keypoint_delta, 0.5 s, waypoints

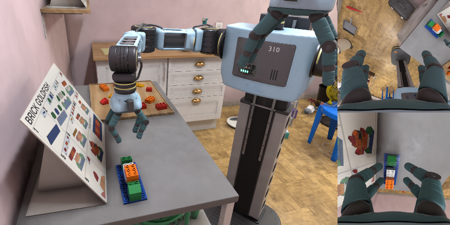R -106 385 621, 1 100 -2, 91 0 42, 44, tips 19 -30 131, 19 30 131, -19 30 131, -19 -30 131. L 197 105 399, 0 100 0, -80 0 60, 112, tips 19 66 131, 19 -66 131, -19 -66 131, -19 66 131. Base. Camera 511, 2 45 89, 100 -4 0

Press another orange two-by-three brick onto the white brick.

R452496713506501486495500521i500501500m500500500r500500500 L500500501 B500500500
